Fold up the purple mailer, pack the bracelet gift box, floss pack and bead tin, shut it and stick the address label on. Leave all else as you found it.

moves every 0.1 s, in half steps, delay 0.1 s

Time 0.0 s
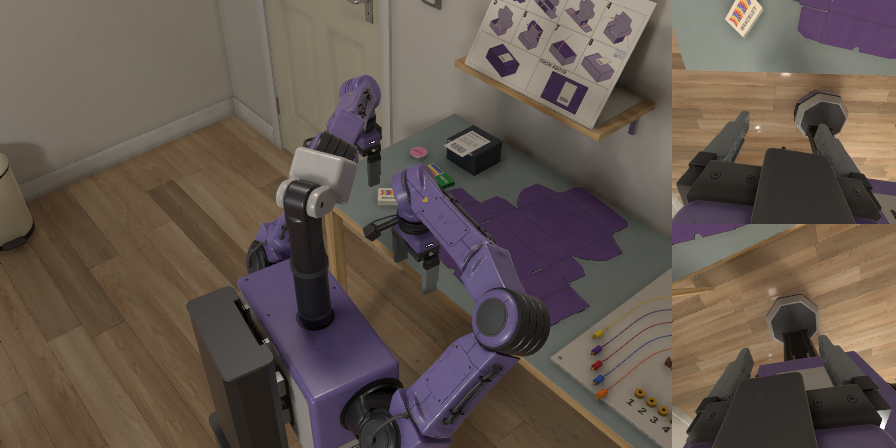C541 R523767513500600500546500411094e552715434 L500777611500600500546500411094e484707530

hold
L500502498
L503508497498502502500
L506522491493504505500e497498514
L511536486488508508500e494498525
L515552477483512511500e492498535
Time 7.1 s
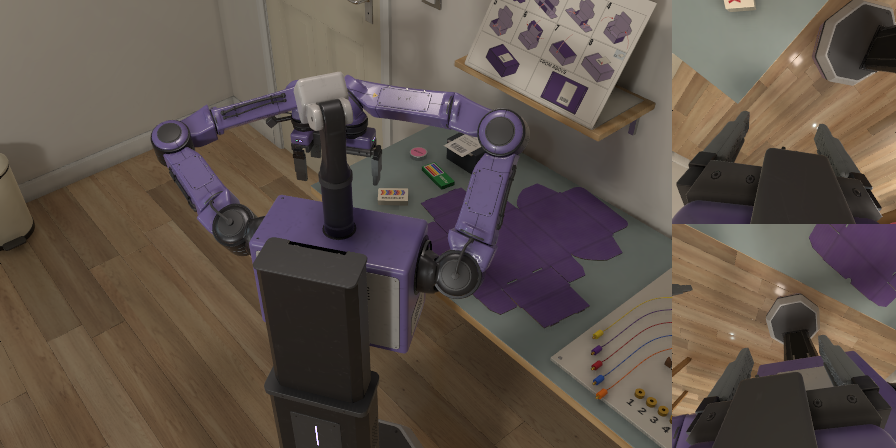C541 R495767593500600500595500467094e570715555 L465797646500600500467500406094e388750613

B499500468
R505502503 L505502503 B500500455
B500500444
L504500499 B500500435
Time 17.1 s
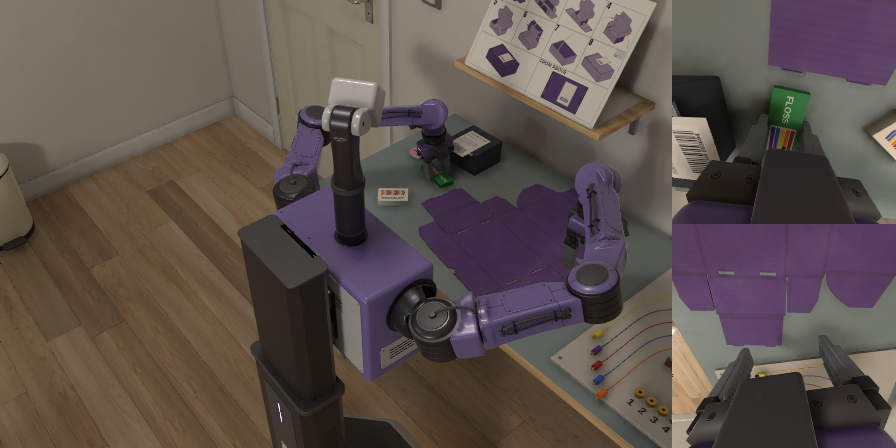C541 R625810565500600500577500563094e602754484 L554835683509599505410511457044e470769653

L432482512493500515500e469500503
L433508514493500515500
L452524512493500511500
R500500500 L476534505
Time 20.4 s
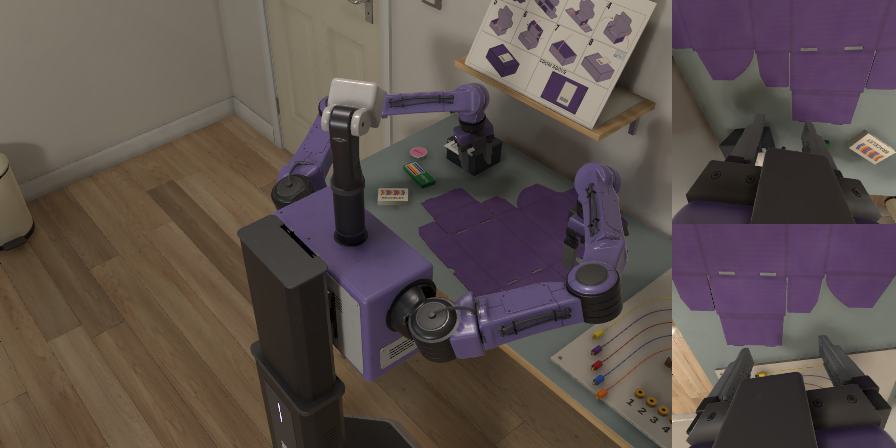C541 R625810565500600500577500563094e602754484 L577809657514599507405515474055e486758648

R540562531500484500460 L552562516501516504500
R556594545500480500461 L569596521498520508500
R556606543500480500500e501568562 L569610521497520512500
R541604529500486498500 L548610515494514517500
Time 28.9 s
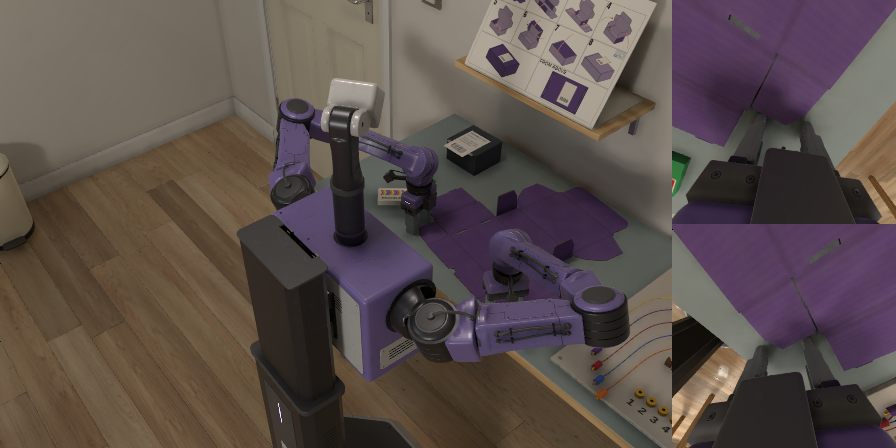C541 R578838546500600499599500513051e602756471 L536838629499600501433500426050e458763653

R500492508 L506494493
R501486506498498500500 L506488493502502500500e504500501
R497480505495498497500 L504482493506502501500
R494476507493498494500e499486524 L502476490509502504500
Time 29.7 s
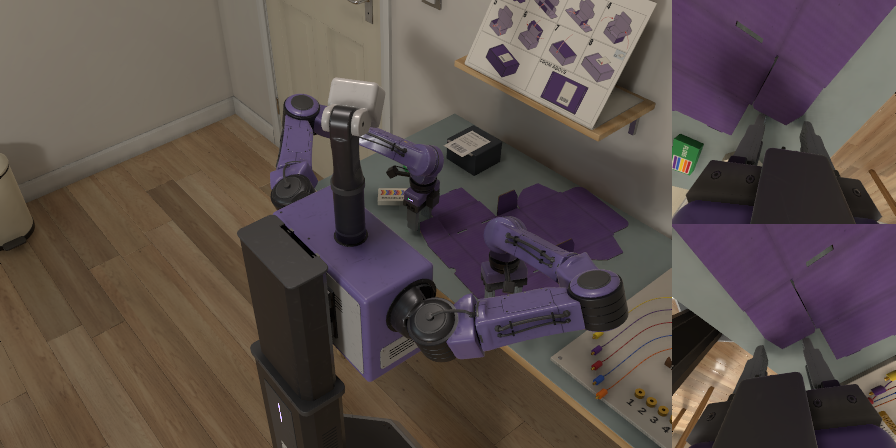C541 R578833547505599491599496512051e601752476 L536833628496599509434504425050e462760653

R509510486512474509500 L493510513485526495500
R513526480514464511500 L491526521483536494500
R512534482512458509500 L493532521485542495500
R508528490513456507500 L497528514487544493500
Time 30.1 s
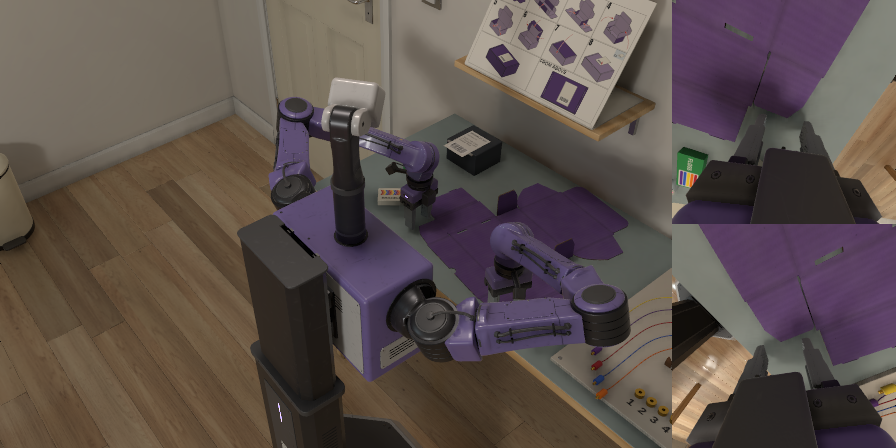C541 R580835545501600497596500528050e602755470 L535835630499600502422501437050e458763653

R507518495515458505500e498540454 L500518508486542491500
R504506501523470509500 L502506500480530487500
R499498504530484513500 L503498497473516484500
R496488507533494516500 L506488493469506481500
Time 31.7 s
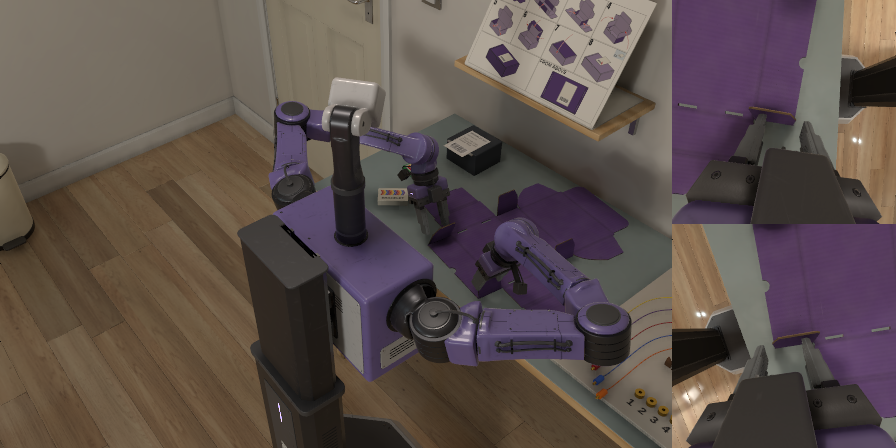C541 R570827565483593532589500547050e602762466 L546827611517593467411500454050e456766653

R482544533472500486500 L517544469528500514500
R489548520467500482500 L513550480531500517500
R495550511469500483500 L507550489531500517500e574490490
R499536504480500487500 L501534496522500511500
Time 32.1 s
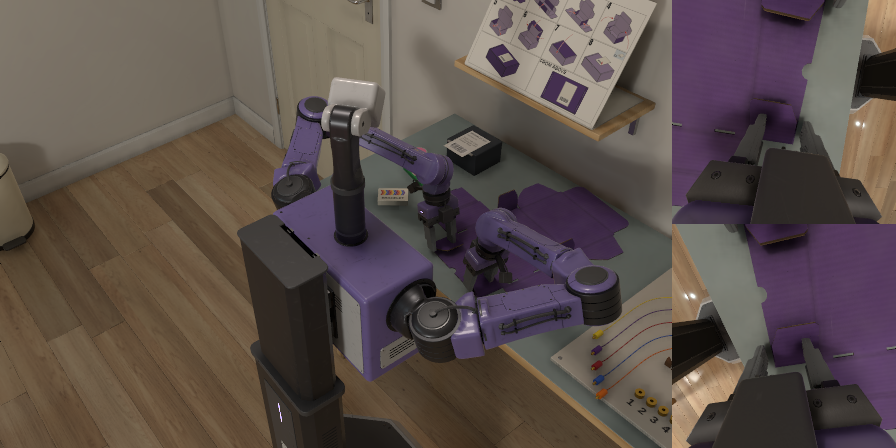C541 R567835571491598516589500546050e603758485 L549836605508598484411500454050e470763653

R500516500491500494500
L500516500502500502500
hold
hold
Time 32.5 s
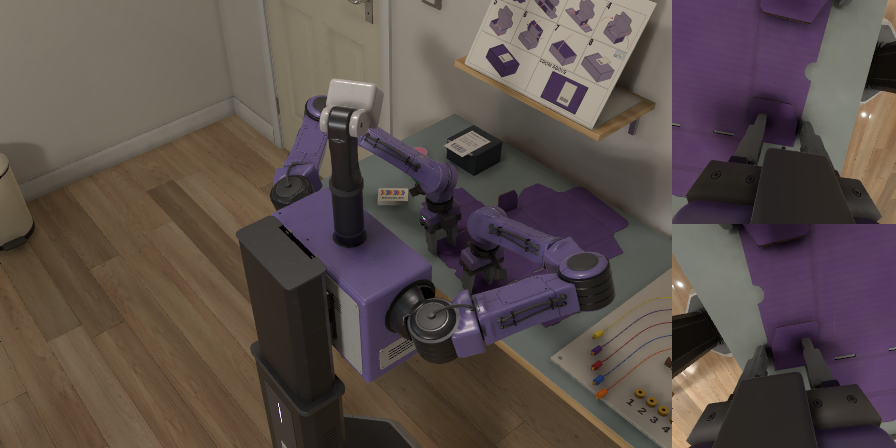C541 R567837571497599511589498546050e601756493 L549837605507599492412503453049e476761651

R500508500 L498510500
R504482493 L494482507
R508448483e498478471 L490448516
R515414470494500501500e495460458 L483414529503500505500
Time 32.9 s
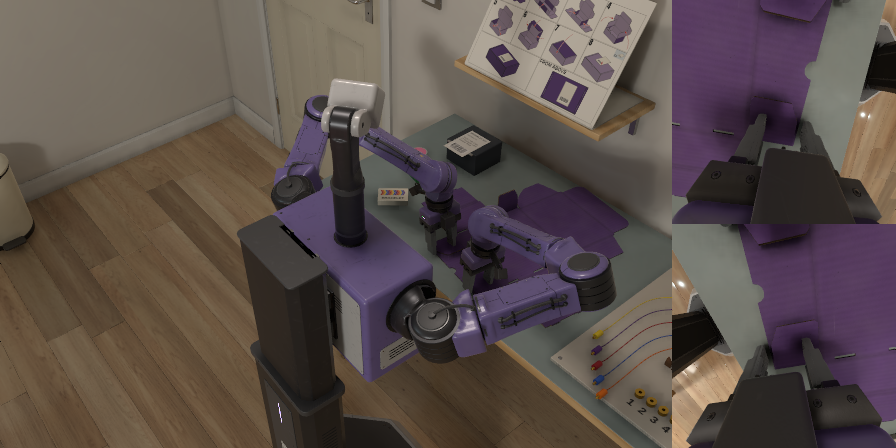C541 R567835570496599510589499546050e601756492 L549835606506599491412502453049e475761652

R517402461492500498500e492452455 L483404531505500505500
R518418465491500496500e491460467 L508426518
R517446477493500496500e490468479 L543458501
R515472489492500498500e493482494 L576492480496502499500
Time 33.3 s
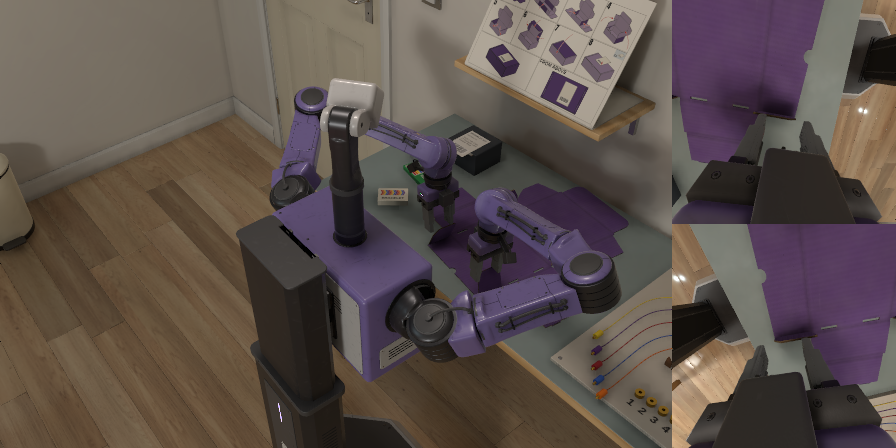C541 R570820564498600506589499546050e600748484 L548821610504600494412501453050e471755651

R513488497 L594512465493500496500
R510496500496500499500 L600520457491500496500
R508500502 L600522455491500494500e590522471
R508500502497500497500 L602524457489500493500
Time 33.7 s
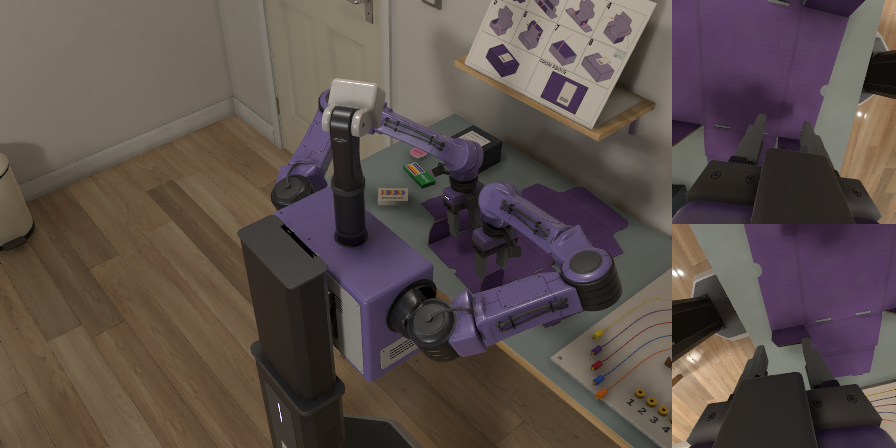C541 R573817564499600503589500546050e599746484 L565822604505599489412499453050e485754647

R507500504 L602524457490500492500
R507500504496500499500 L597522460490500492500
R506500501 L586520462492500492500e566530461
R504500501498500500500 L557514474
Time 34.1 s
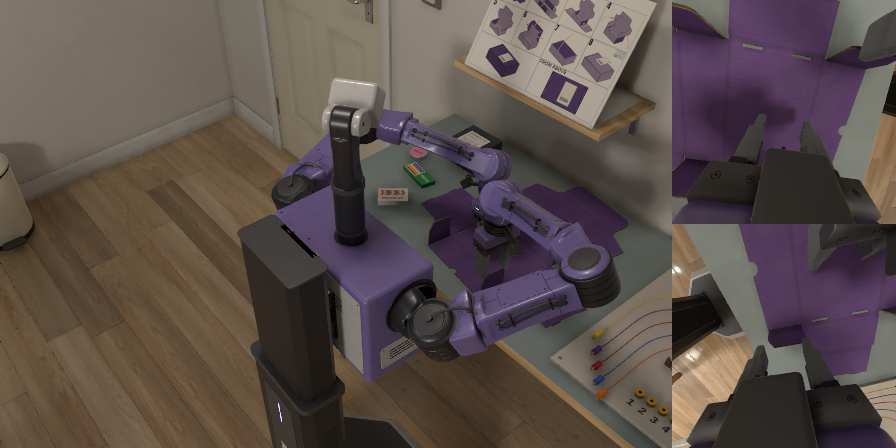C541 R574817564499600501589500546050e599745485 L583827596508598483411500454050e501758640

L527506488
hold
hold
hold
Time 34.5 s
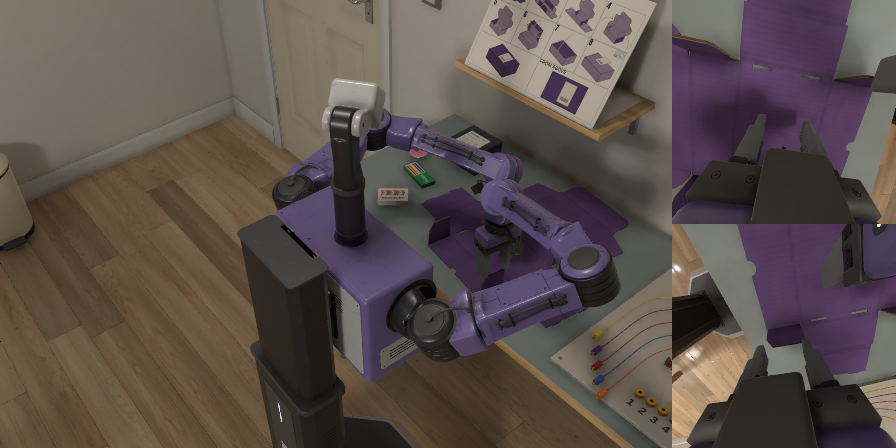C541 R574817564500600500589500546050e599745486 L588828594510598482411500454050e507761637

R504506499500498500536 L502510500500500500540
R505514497 L504520499500500500540
R504530499 L504532499500500500530
R502544498 L502538500
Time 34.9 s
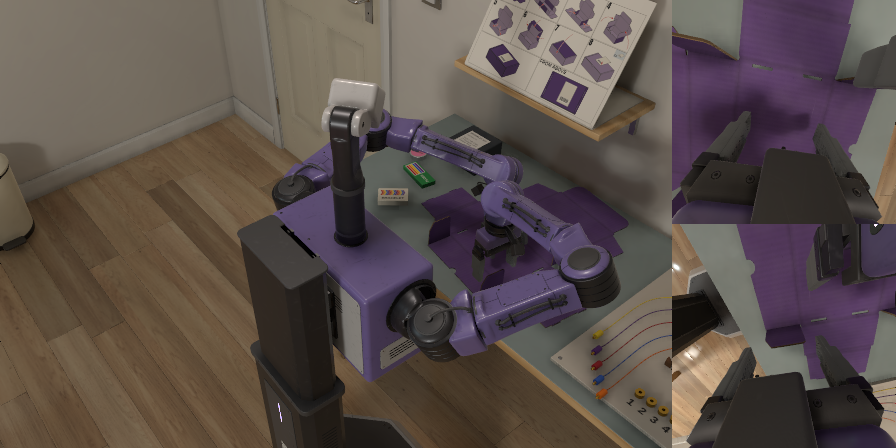C541 R575819564500600500588500547086e599746486 L589830594510598482411500454090e507762637

R500552500 L500540500
R500552500e508528510 L500536500
R505538503e506524510 L500532500
R513522507e505518505 L500526500
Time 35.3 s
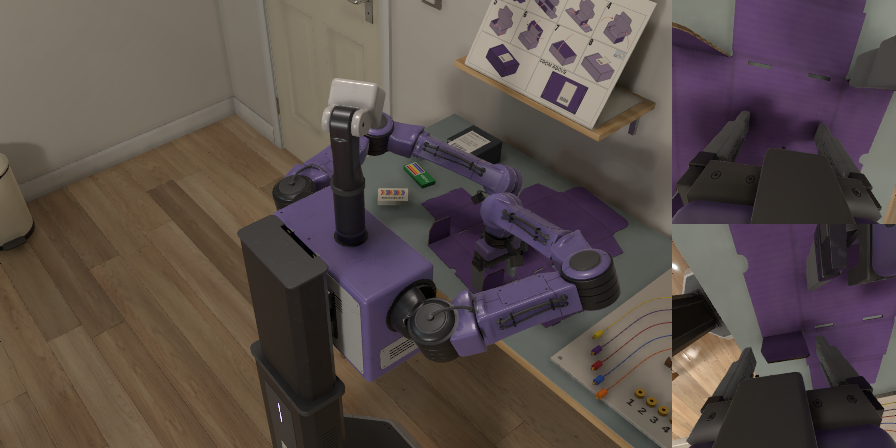C541 R575828564500600500588501547086e600750487 L589837594510598482411500453094e508765636

R517508508e502506502 L498522500
R516502510e502504502 L498522500500502500500
R516496510e500502502 L496522499
R514490509 L497522497500504500500
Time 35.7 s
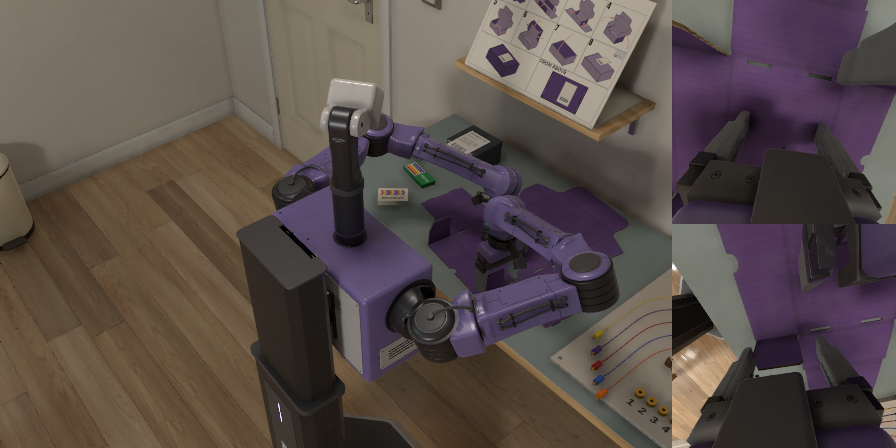C541 R577829565500600500588500547087e601752488 L589837594510598482412500453094e508766636

R518488510
R522486511 L495522497
R524484511 L494522499500504500500
R528482514
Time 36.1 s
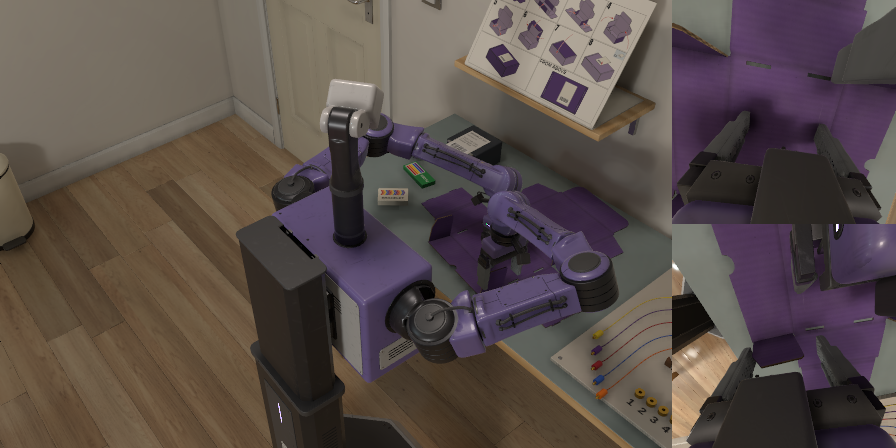C541 R579827566498600500588502547088e601751488 L589837594510598482411500454093e508766636

R531482515 L496522499
R533482518
R537484518
R540486521 L498522500500500500500
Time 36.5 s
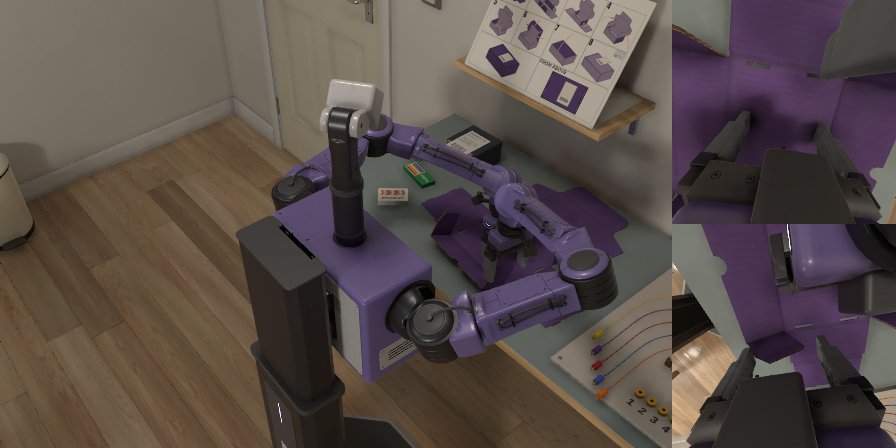C541 R583823568498600499588502547088e600750488 L589837594510598481411500455092e508766636

R544490522e500504508
R544496524e502508511
R544500522e502510511
R544506522 L500522502500498500500
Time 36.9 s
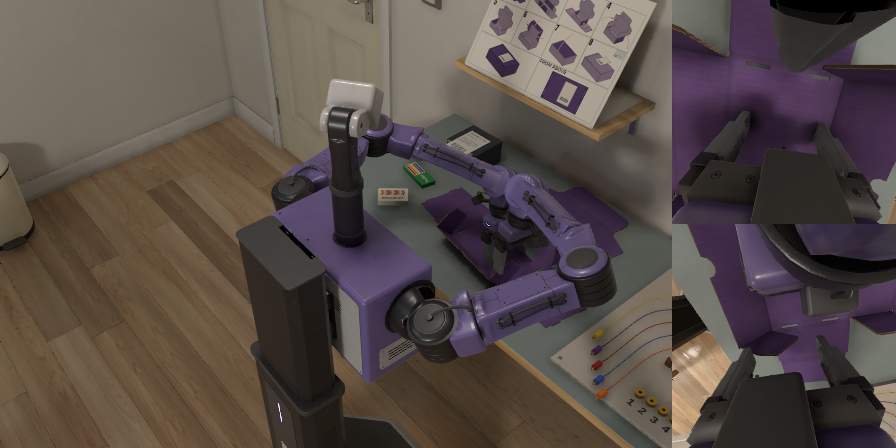C541 R589820572498600499588502547087e600750490 L589837594510598481411500455092e508766636

R542510522
R542514522
R539518519
R537516518 L502522502500496500500
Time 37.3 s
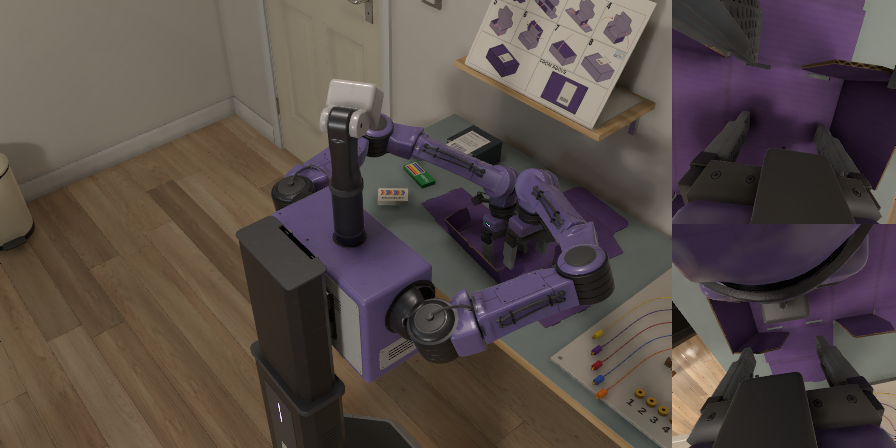C541 R596820575498600500588502547087e600751492 L589837594510598481411500454092e508766636

R539496519
R544474522
R561466532e495500523
R573478539e494510538
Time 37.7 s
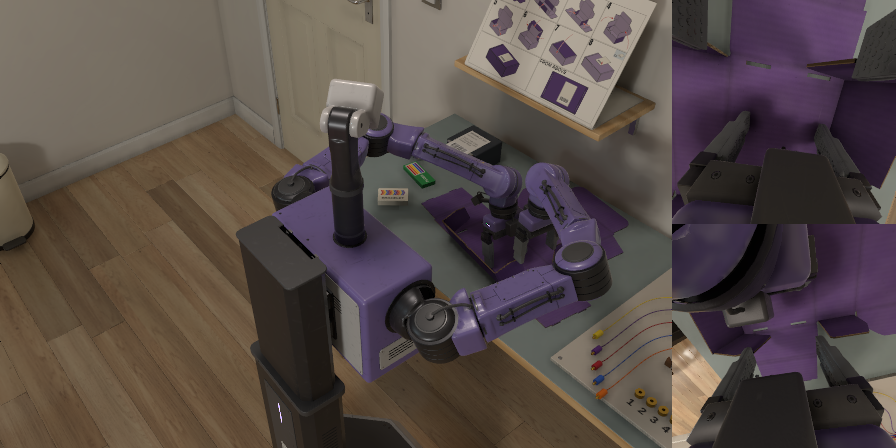C541 R602817578499600500588501547086e600751495 L589837594510598481411500454093e508766636

R582496545e492520547
R586510548e489530559
R577530542
R561552532500500498500
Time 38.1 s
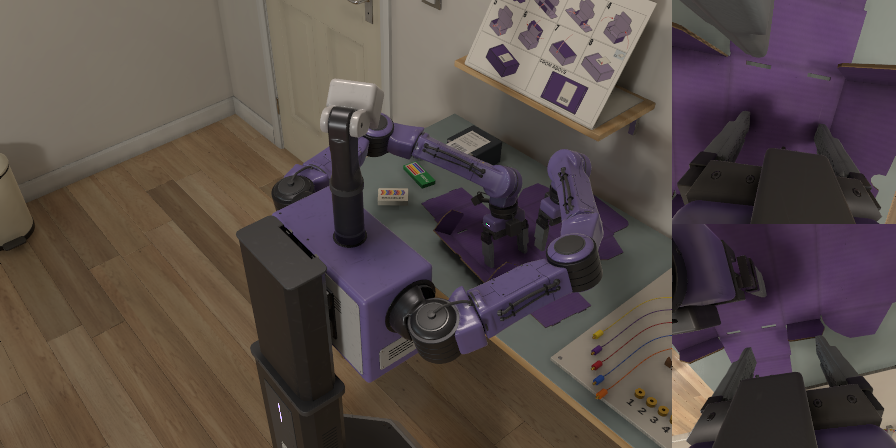C541 R617816586499600500588501547086e598755504 L589837594510598481411500454093e508766636

R536570520
R516576510
R500556502
R489530493
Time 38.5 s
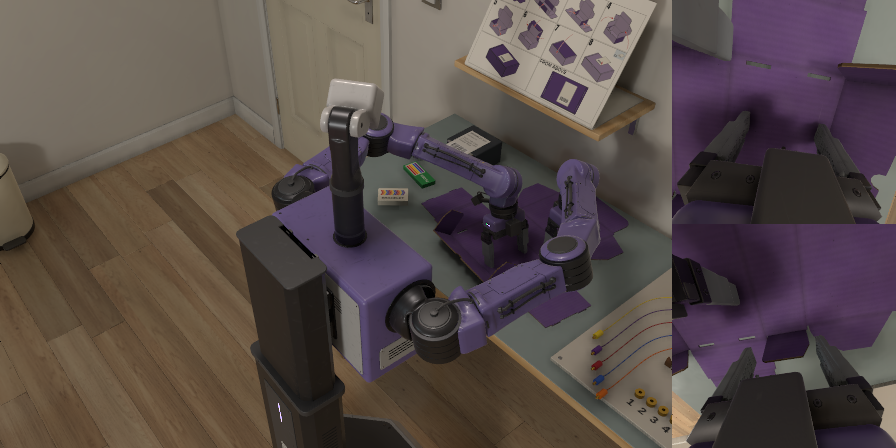C541 R623828589500600500588500547086e597762510 L589837594510598481411500454093e508766636

R487508493
R487500493 L502522502500496500500
R487498495 L503522503500494500500
R485494495 L505522503
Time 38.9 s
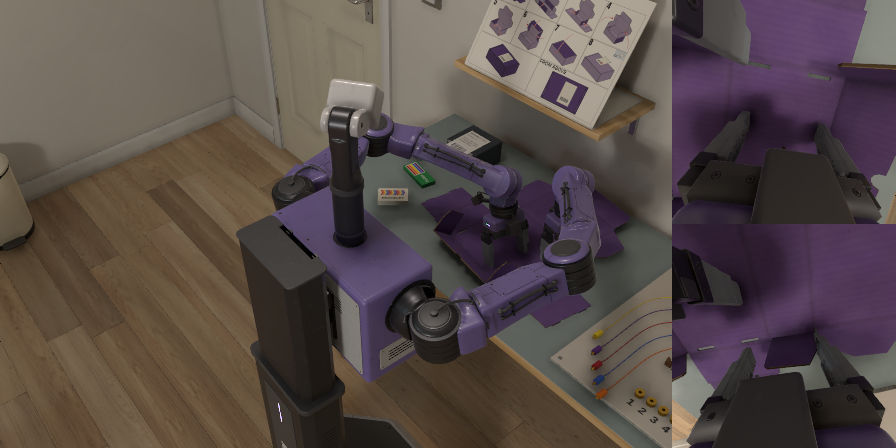C541 R620829588501600500588499547088e598762508 L589837594510598481411500454093e508766636

R483492494 L505522503500494500500
R481490492e505496487 L505522503500494500500
R480490489 Le500516502
R476488489
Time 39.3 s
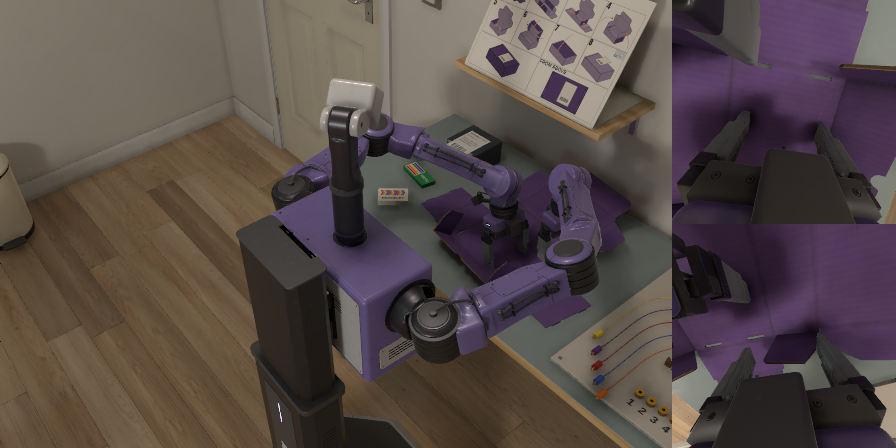C541 R618826587502600501589498546089e599760506 L589837594510598482412500453093e508765636

R474488488
R470488487
R469488485493500511500 L503522503
R465488484490500516500
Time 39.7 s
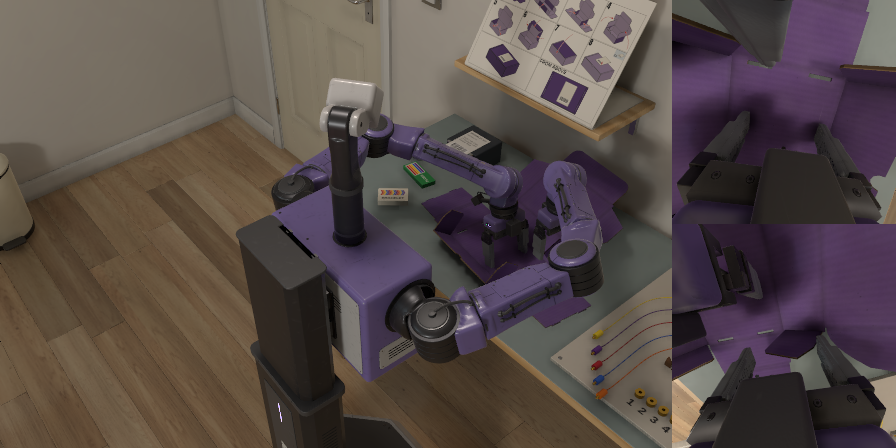C541 R614822585502600502589497546088e599757502 L589837594510598482412500453093e508766636

R463492482489498520500 L503522503500498500500
R463496482489498520500 L502522502
R463500482489500520500
R465502482489500520500
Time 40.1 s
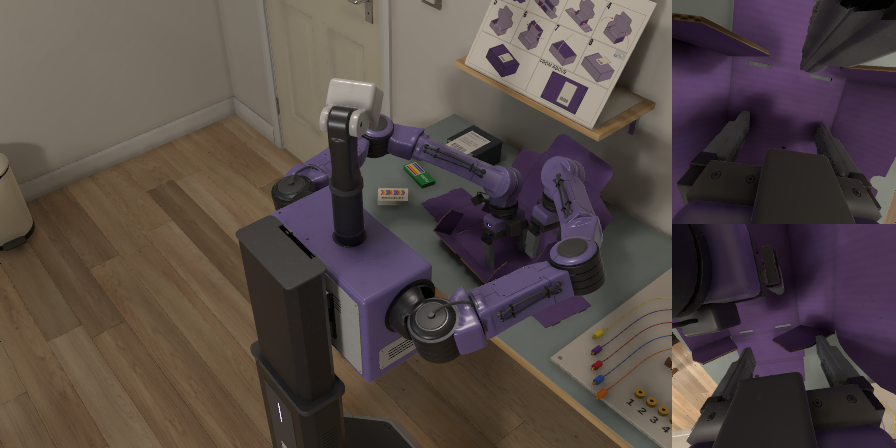C541 R608818582494600497588507546087e599754501 L589837594510598482412500453093e508766636

R476506487
hold
hold
hold
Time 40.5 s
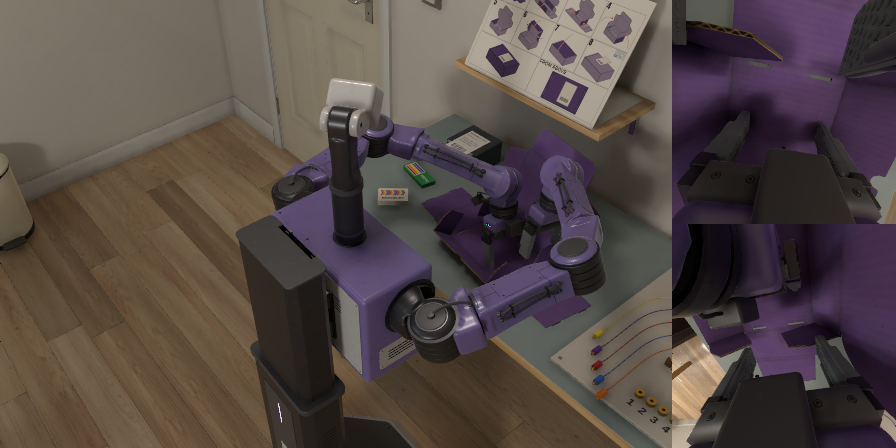C541 R604818580488599495588513546087e599753500 L589837594510598482412500453093e508766636

L500490502500500500473
L495458505
R498510500 L476430515506500499500
L457420527515500499500e458444521
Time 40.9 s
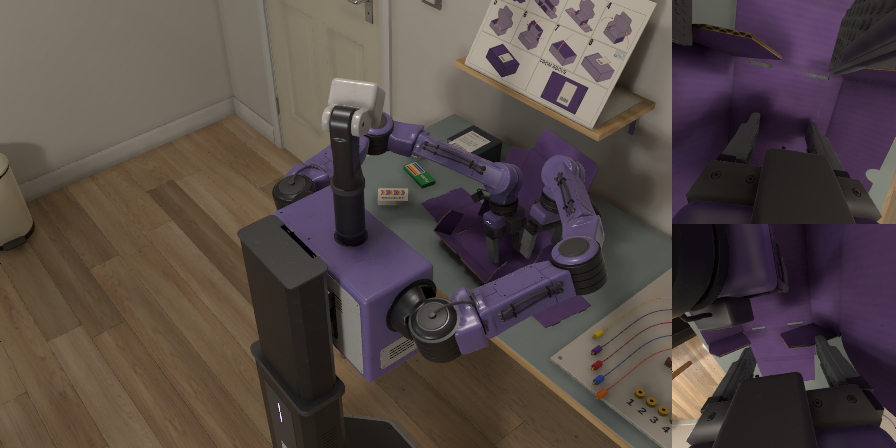C541 R605817580488599494588513546086e599753500 L588833595509598482412500453066e508765636

L440424540520500500500e450444524
L435430545522500503500e444446522
L432434548522498503500e440444520
L430440550520498502500e434452520
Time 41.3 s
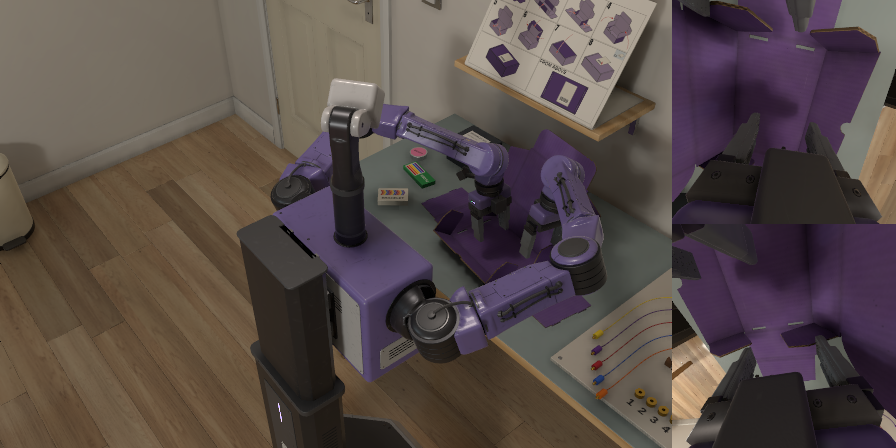C541 R605817580488599494588513546086e599753500 L578819601510599494412506453066e499754640

L424452555518500500500e425466524
L421466558515500497500e413482530
L421484562511500494500e402500534
L425502559508500492500
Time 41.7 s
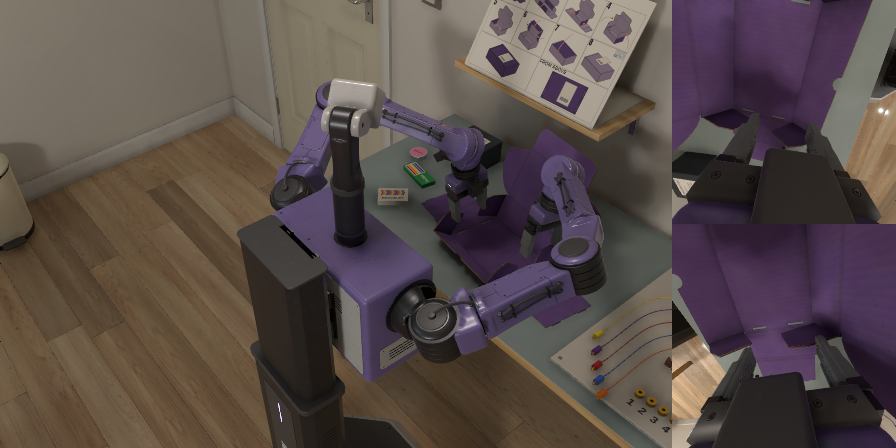C541 R605817580488599494588513546086e599753500 L564811611512599505412513454066e485748645

L448536542506500493500
L474558523
L507550516
L531524519
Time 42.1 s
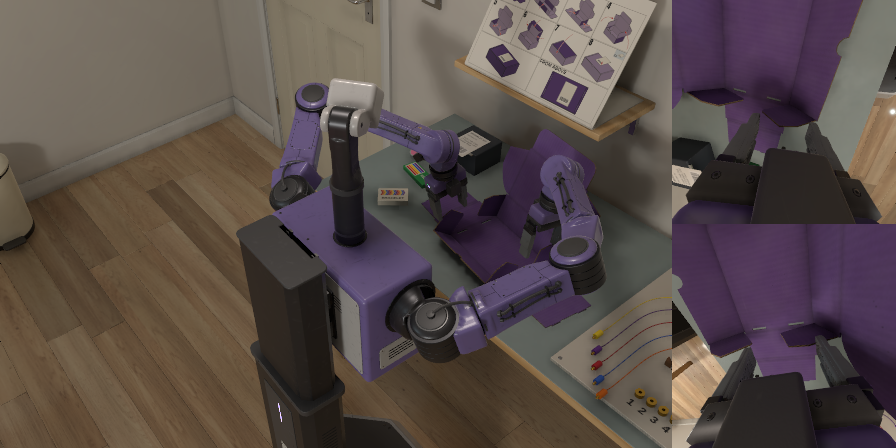C541 R605817580488599494588513546086e599754500 L555817618516598508413518454066e472751650

L544504524e531508497
L549502527
L551510528
R498510500 L547518527
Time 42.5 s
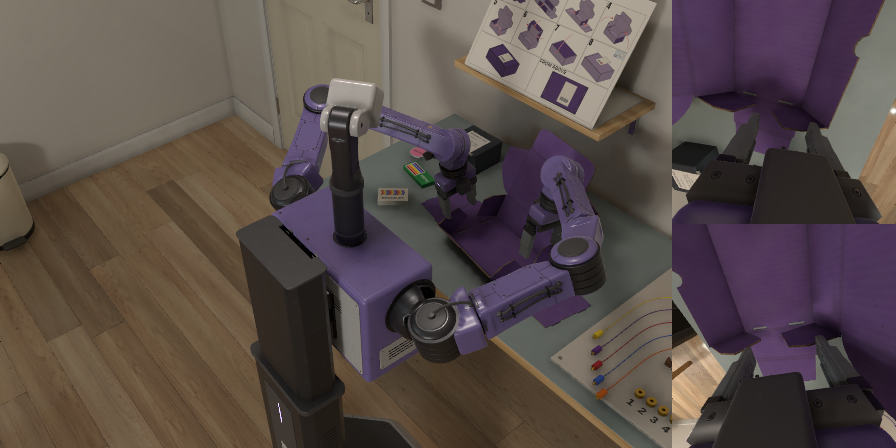C541 R604817580488599494588513546087e599753500 L563817622515599508413517454066e477752649

R489512495498500502500 L540522523
R480516489498500500500e505506487 L534526520500500500500
R470522485502500492500e508504475 L527526518497500505500
R470526485507500487500 L520526513493500513500
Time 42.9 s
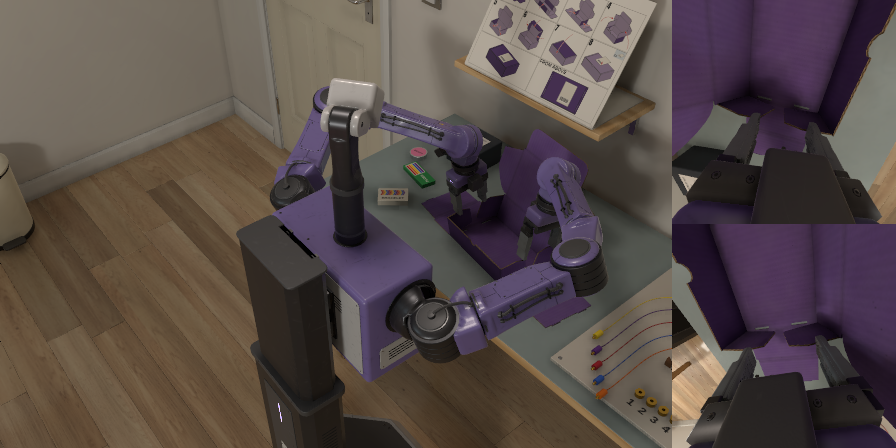C541 R602818578490599495588512546086e599753499 L570818626514599508413516454065e483753648

R478528489507500485500 L514532511489500520500
R485524493507500487500 L509536506486500526500
L505532505490500518500
R498514500 L502526502496500509500
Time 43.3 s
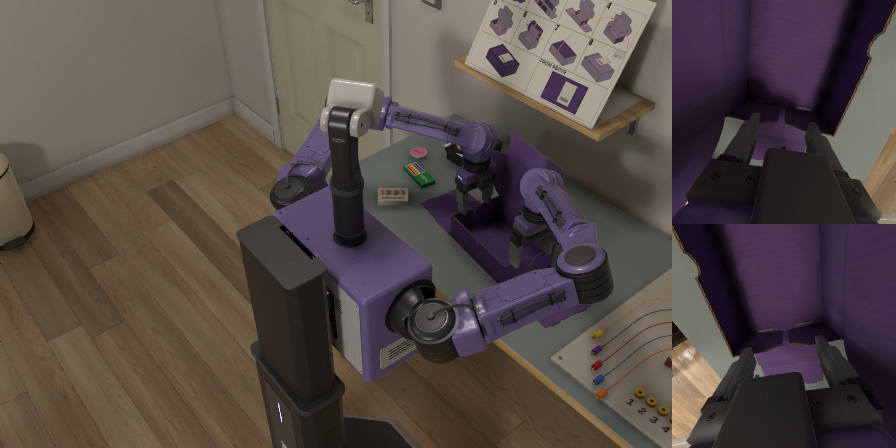C541 R599821577501600501589499546086e600752494 L572821627501600500412501453065e490754645

R500514500498498502500
hold
hold
R504486499498498500481
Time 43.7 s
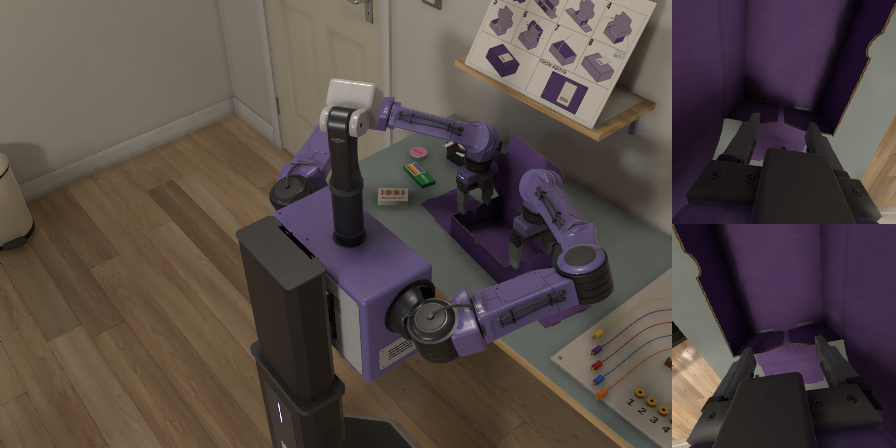C541 R598821576500600501589500546085e600752494 L572821627499600500412499453065e492754645

R511462494
R539460474500492500500e502488466
R567482449500484500500e511510443
R590506426500478500500e515526425
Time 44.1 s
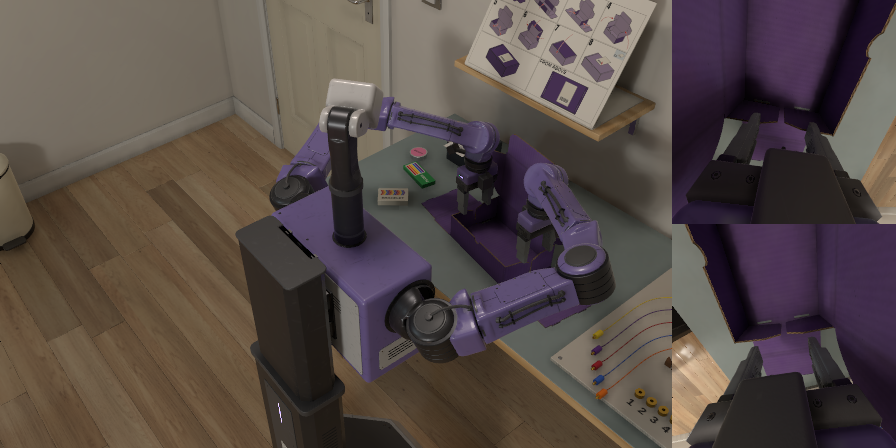C541 R602815573500600500587500549066e600750491 L572821627500600500412500453065e492754645

R599518415498474500500e511530421
R599524413498474500500e508532426
R594534416498474500500e505536431
R577554429500476500500
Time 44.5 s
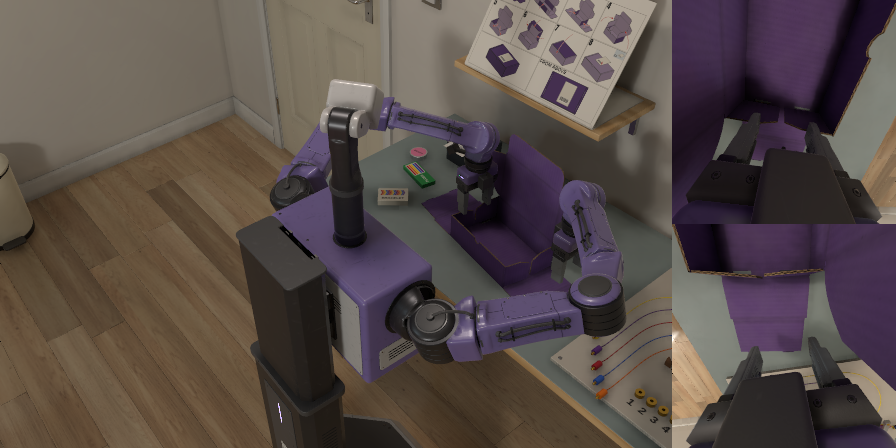C541 R619818557500600500578500563066e602755477 L572821627500600500412500453065e492754645

R556576443498478500500
R535590461498482500500
R523590472498486500500
R513570487
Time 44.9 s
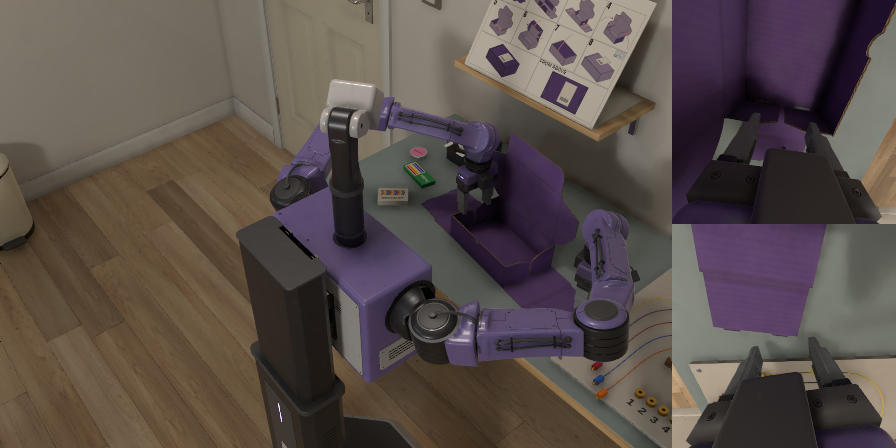C541 R628831547500600500569500572066e603762469 L572821627500600500412500453065e492754645

R507544495e501524494
R503522503e500512498
R503510503500500500500e500508498
hold
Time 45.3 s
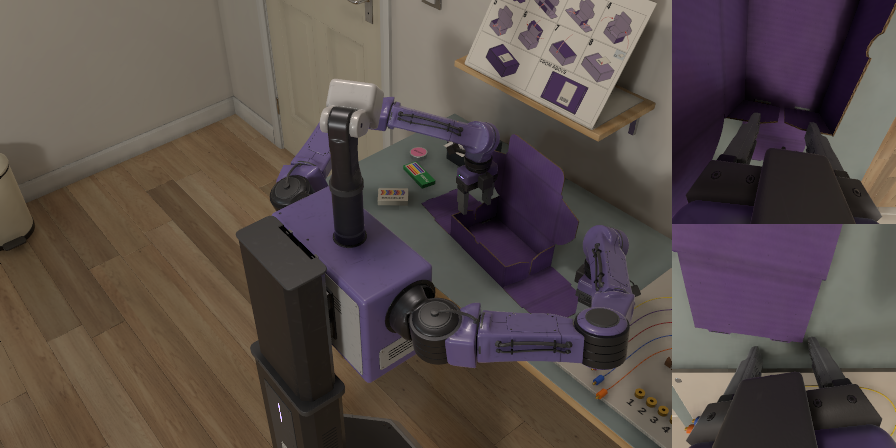C541 R629838545500600500567500574066e603767468 L572821627500600500412500453065e492754645

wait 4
R503504505
R505506505
hold
hold
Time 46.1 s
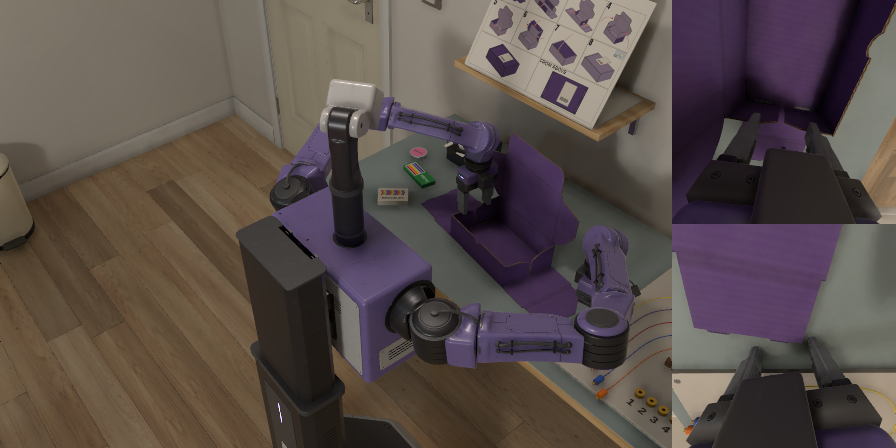C541 R629838546500600500567500574067e603767468 L572821627500600500412500453065e492754645

R501506513
R497506522
R494506525
R495506521
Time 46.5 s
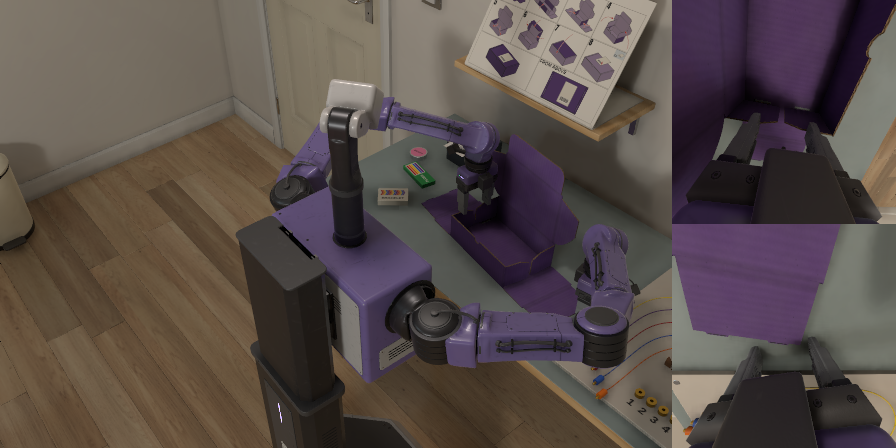C541 R629838547500600500567500574066e603767469 L572821627500600500412500453065e492754645

R497506514
R500506510
hold
hold
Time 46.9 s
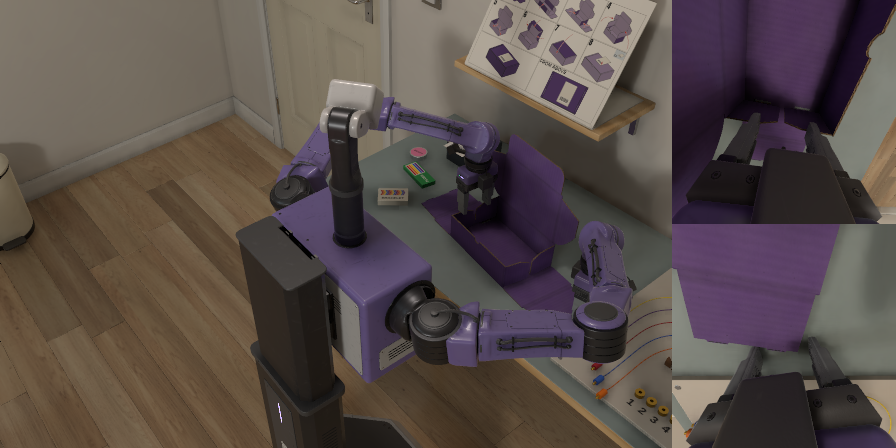C541 R628838549501600500567500574067e604767471 L572821627500600500412500453065e492754645

R500506508
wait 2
R500498508
R500492508
R500488510
R500488508
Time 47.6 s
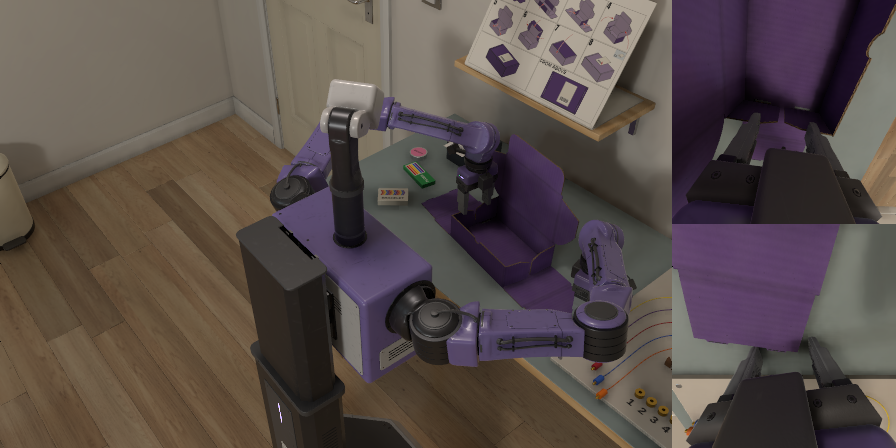C541 R628837549501600499567500574067e604766471 L572821627500600500412500453065e492754645

R500498508
R501508506
R504514501
R507512497
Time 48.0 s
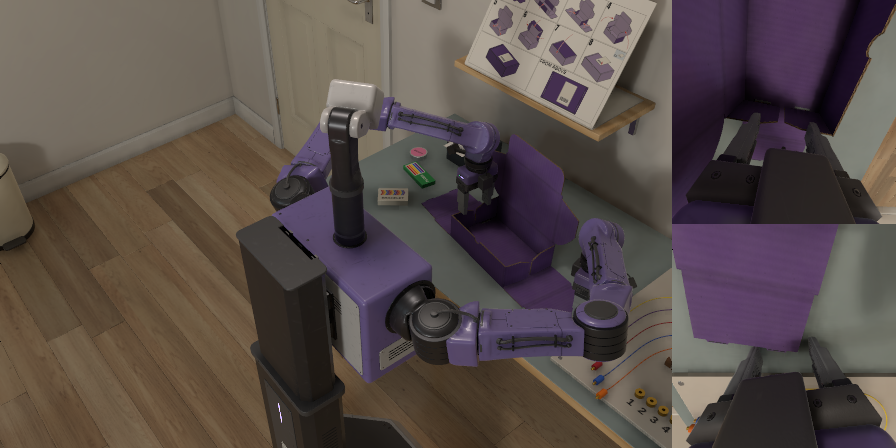C541 R628837549501600499567500574067e603766471 L572821627500600500412500453065e492754645

R507510497502506502500
R506510499500510502500
R503506505502514502500
R502502509505518503500
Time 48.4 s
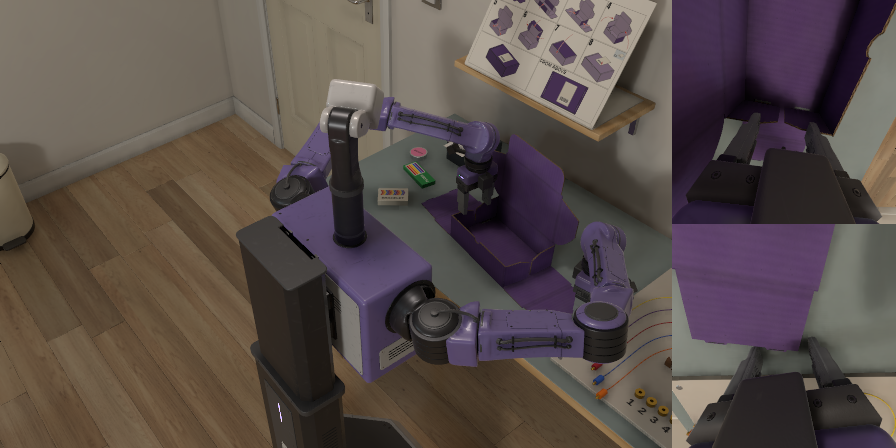C541 R628838549500600500570500572066e603766471 L572821627500600500412500453065e492754645

R503492505514526509500
R503482507525530516500e495512460
R499474512534534524500
R494470517541536529500
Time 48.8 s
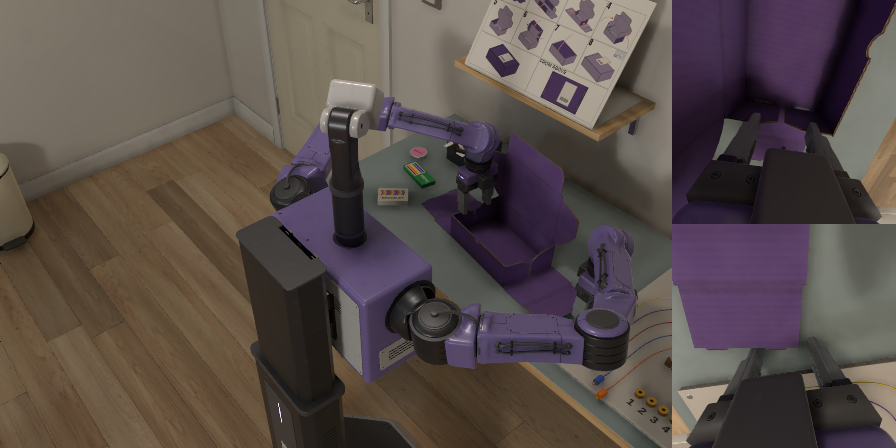C541 R629836548494599511580498560067e603766467 L572821627500600500412500453065e492754645

R489470524547540539500
R483472529549542546500
R476478534546548551500
R472480535538554558500
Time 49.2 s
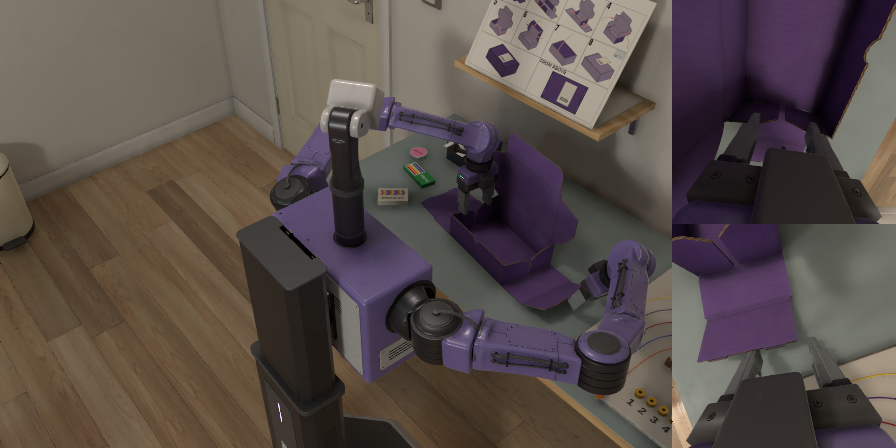C541 R626831551478588541592505539066e600770457 L573821627500600500412500453065e492754645

R464474541520560560500
R457466548501564560500e498502491
R444462557483568560500
R434462565471572559500
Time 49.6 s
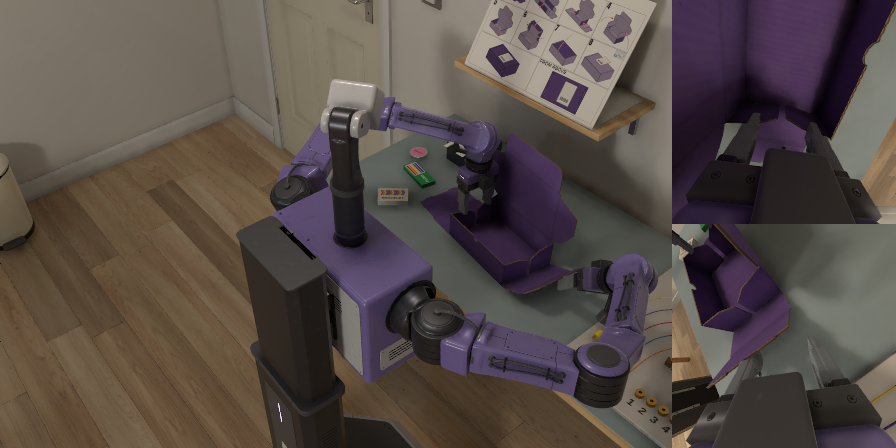C541 R620825557468573561593537504066e599772452 L572821627500600500412500453065e492754645

R431470573461574555500
R435470570456572550500
R440478567454568541500
R445484562452562530500e510438576
